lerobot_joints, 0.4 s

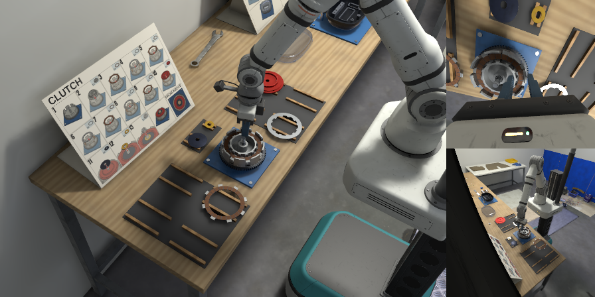R joints -25 33 119 0 27 2, 494 192 77, 1 1 -100, 40 -92 0, 30. Torso joints 591. Base. Camera 42 1013 1118, 34 -53 -77, -83 -56 2
{"j1.pos": -24.7, "j2.pos": 32.6, "j3.pos": 119.3, "j4.pos": -0.5, "j5.pos": 26.8, "j6.pos": 1.6, "grip.pos": 27, "t1.pos": 591.3, "forward.pos": 0.0, "left.pos": 0.0, "turn_left.pos": 0.0}

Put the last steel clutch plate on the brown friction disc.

{"j1.pos": -24.7, "j2.pos": 31.7, "j3.pos": 119.5, "j4.pos": -0.4, "j5.pos": 27.5, "j6.pos": 3.3, "grip.pos": 27, "t1.pos": 591.3, "forward.pos": -0.1, "left.pos": 0.0, "turn_left.pos": 0.0}
